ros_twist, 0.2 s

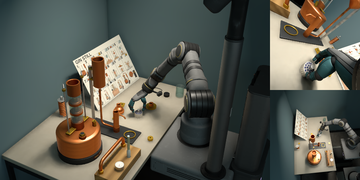R 450 -255 784, -1 0 -100, 78 63 -1, 41, tips 13 12 105, 17 66 106, 4 64 106. Base. Camera -235 1093 1841, 39 -75 -53, -89 -46 0

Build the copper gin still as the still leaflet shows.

twist: {linear: {x: 0.000, y: 0.000, z: 0.000}, angular: {x: 0.00, y: 0.00, z: 0.00}}
gripper: {position: 0.033}
thumb: {thumb_x: 0.000, thumb_y: 0.011, thumb_z: 0.000}
index: {index_x: 0.000, index_y: -0.013, index_z: 0.000}
middle: {middle_x: 0.000, middle_y: -0.019, middle_z: 0.000}
cmd_vel: {linear: {x: 0.000, y: 0.000}, angular: {z: 0.00}}
